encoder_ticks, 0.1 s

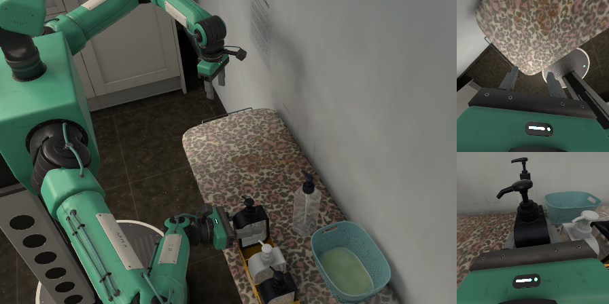R joints 59 76 -112 134 -43 -72 -71, 482 -349 861, 98 -6 -20, -3 -99 12, 50. L joints 97 31 -93 107 -84 89 -153, 534 88 983, 0 1 -100, -75 -66 0, 62. Torso joints 597. Base. Camera 235 -1018 1882, 19 67 -72, 94 -34 -6
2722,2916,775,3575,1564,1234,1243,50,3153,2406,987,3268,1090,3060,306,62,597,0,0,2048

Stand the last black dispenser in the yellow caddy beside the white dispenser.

2721,2938,776,3561,1553,1261,1248,40,3153,2406,987,3267,1090,3060,305,62,597,0,0,2048
